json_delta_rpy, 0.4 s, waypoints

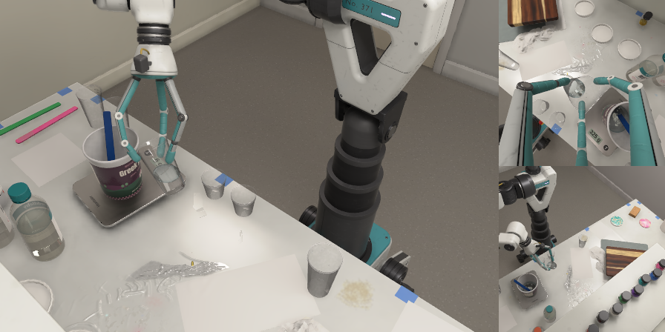R 456 -190 203, 41 34 -85, 22 -94 -27, 56, tips 0 -34 199, 29 17 199, -31 18 200. Camera 795 380 810, -51 -49 -71, -69 72 0

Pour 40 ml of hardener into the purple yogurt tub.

{"arm": {"position": {"x": 5.9, "y": -81.1, "z": 2.8}, "rotation": {"roll": 17.6, "pitch": 2.8, "yaw": -0.8}, "grip": 0.24, "thumb": {"thumb_x": 0.0, "thumb_y": 5.5, "thumb_z": -1.1}, "index": {"index_x": -7.1, "index_y": -3.9, "index_z": -1.5}, "middle": {"middle_x": 9.2, "middle_y": -5.9, "middle_z": -1.6}}}
